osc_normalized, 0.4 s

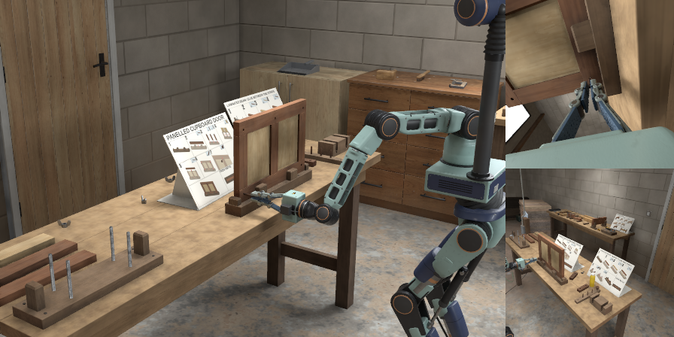R 584 501 71, 100 2 1, 1 0 -100, 6. Base. Camera -662 2290 905, 55 -77 -32, -82 -58 0

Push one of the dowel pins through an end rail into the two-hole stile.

[0.112, 0.001, -0.003, 0.000, 0.000, 0.000, 0.99, 0.000, 0.000, 0.000]
